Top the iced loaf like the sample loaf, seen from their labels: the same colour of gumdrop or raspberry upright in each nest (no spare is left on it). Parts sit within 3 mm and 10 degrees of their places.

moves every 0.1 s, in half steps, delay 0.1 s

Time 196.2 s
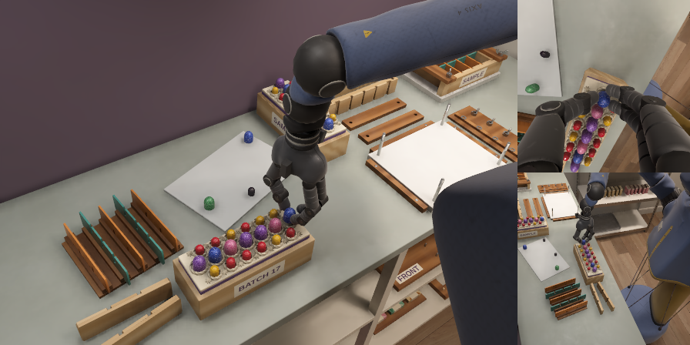C544 R520685419500600500578500437012t500481676i515513677m485519678e622560415

hold
hold
hold
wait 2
Rt500501500m500497499
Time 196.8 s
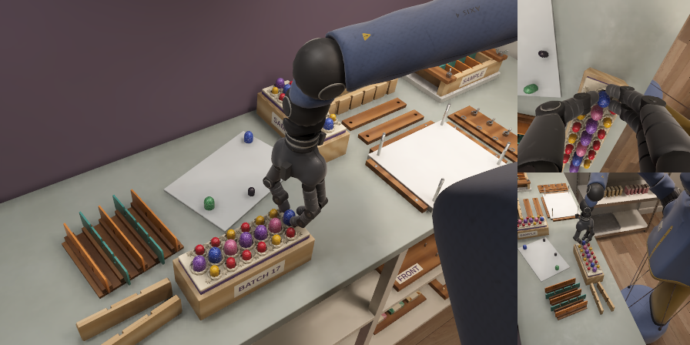C544 R520687419500600500578500437012t500481676i515513677m485519678e622560416

Rt500501500m500499500
Rt500499500i500502500m500502500
Rt500498500i500503500m500503500
hold
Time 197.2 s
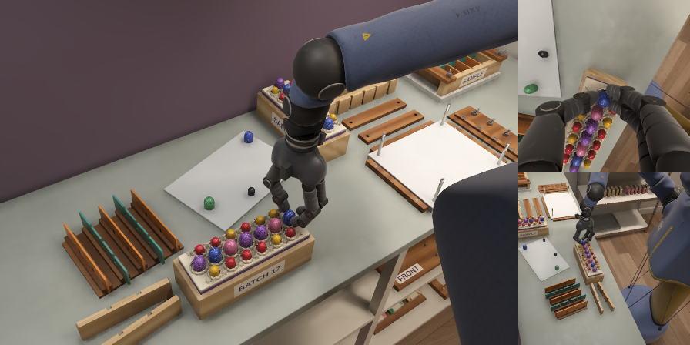C544 R520687419500600500578500437014t500480676i515513677m485520678e622560416

Ri500506501m500501500
Ri500506501
Rt500499500
hold
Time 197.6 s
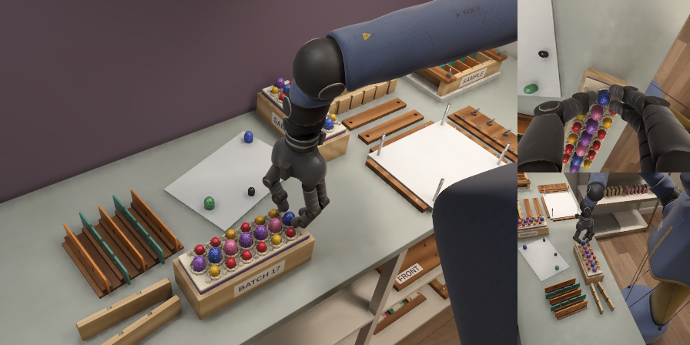C544 R520687419500600500578500437019t500478676i515519677m485521678e622560416

hold
Ri500501500
R499488498t500491500i500510500m500509500
R499468498t500486500i500515500m500514500
R496446498
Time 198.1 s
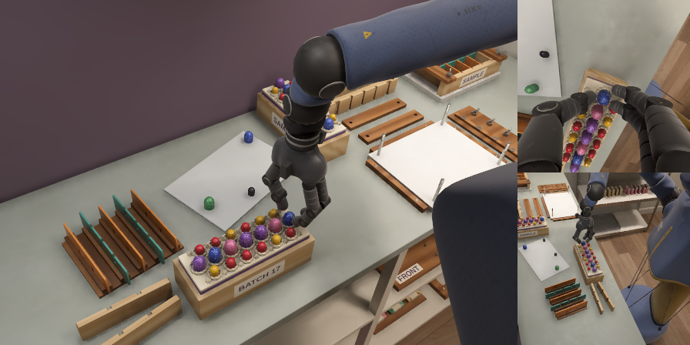C544 R520686419500600500578500437024t500476676i515522678m485523678e622560416

R495430496e508464474
R493420495e507456468
R488416495e505458469
R486422496e501464474
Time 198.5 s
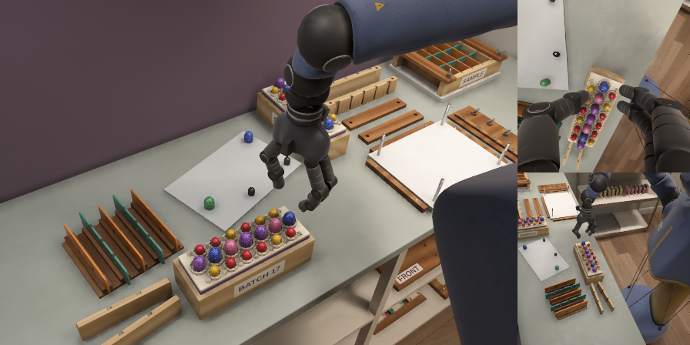C544 R519672418500600500578500437049t500464676i515535678m485535678e624552410

R486432496e497470479
R485444497e494478482
R485456495e494482485
R488468495
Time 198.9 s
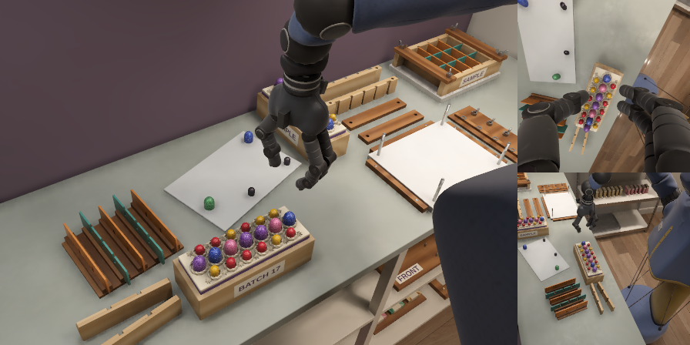C544 R516656418500600500578500437049t500463676i515536678m485535678e623544404

R492478498
R496488498
R498494497
hold
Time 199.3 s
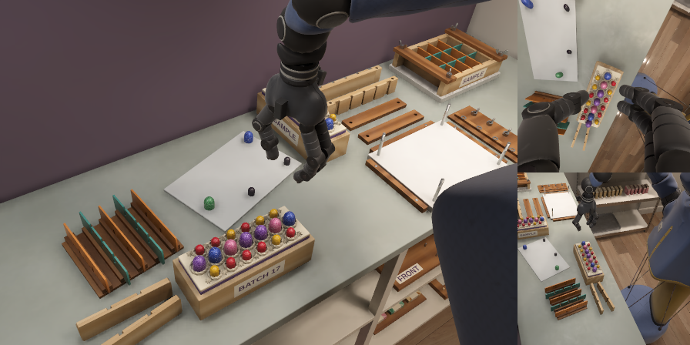C544 R515652418500600500578500437049t500463676i515536678m485535678e622542402

hold
hold
hold
hold
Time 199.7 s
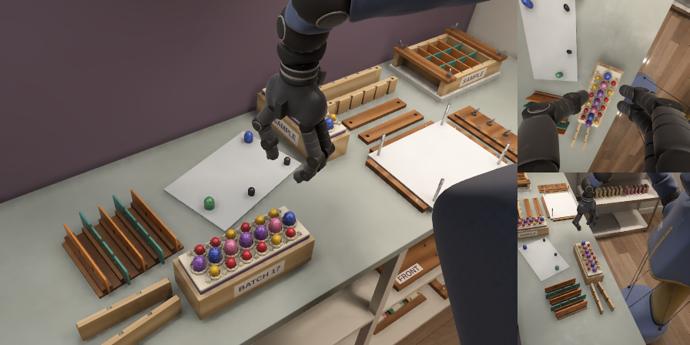C544 R515652418500600500578500437049t500463676i515536678m485535678e622542402

hold
hold
hold
hold
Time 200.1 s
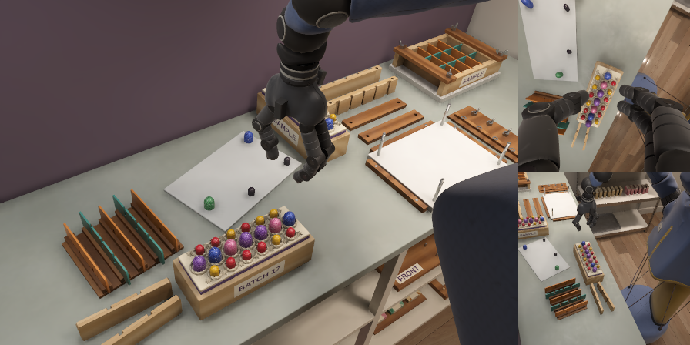C544 R515652418500600500578500437049t500463676i515536678m485535678e622542402

done
